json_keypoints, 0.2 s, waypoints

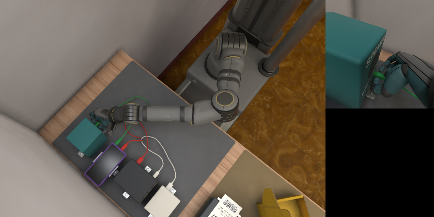R 592 -219 41, 51 -4 -86, -8 -100 0, 8, tips 14 25 90, 15 54 91, 6 37 61. Base. Camera 649 143 1158, -24 -18 -96, -64 77 1
{"arm": {"points": [530.7, -214.6, 144.3, 593.2, -205.4, 41.3, 590.8, -233.5, 41.2], "thumb": [14.4, 24.6, 90.3], "index": [14.7, 54.3, 91.2], "middle": [5.6, 36.6, 61.5]}, "base": [0.0, 0.0, 0.000]}

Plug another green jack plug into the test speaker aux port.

{"arm": {"points": [526.9, -213.8, 151.1, 589.4, -204.6, 48.1, 587.1, -232.7, 48.0], "thumb": [14.5, 24.6, 90.3], "index": [14.2, 55.0, 92.0], "middle": [5.1, 36.7, 62.9]}}
